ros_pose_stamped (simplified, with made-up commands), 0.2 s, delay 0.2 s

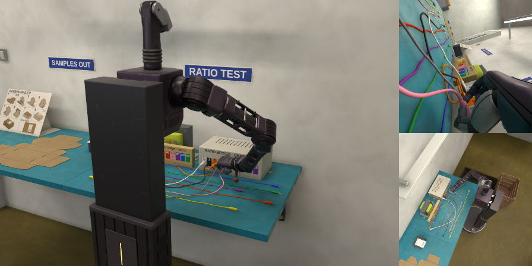R 496 -59 48, 52 41 -75, -5 89 45, 3, tips 15 26 90, 16 46 92, 5 38 53, -8 35 47, -18 35 43. Base. Camera -935 -717 724, 84 46 -30, 48 -88 0
pose: {position: {x: 0.4958, y: -0.0594, z: 0.0478}, orientation: {x: 0.037, y: 0.935, z: 0.228, w: 0.270}}
gripper: {position: 0.0034}
thumb: {thumb_x: 0.0150, thumb_y: 0.0260, thumb_z: 0.0904}
index: {index_x: 0.0155, index_y: 0.0461, index_z: 0.0918}
middle: {middle_x: 0.0050, middle_y: 0.0379, middle_z: 0.0526}
ring: {ring_x: -0.0080, ring_y: 0.0349, ring_z: 0.0471}
little: {little_x: -0.0183, little_y: 0.0349, little_z: 0.0428}
base: {forward: 0.0000, left: 0.0000, turn_left: 0.000}

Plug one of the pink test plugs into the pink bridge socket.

pose: {position: {x: 0.5138, y: -0.0507, z: 0.0442}, orientation: {x: 0.053, y: 0.922, z: 0.280, w: 0.264}}
gripper: {position: 0.0000}
thumb: {thumb_x: 0.0150, thumb_y: 0.0304, thumb_z: 0.0890}
index: {index_x: 0.0166, index_y: 0.0402, index_z: 0.0881}
ring: {ring_x: -0.0090, ring_y: 0.0358, ring_z: 0.0471}
little: {little_x: -0.0178, little_y: 0.0341, little_z: 0.0433}
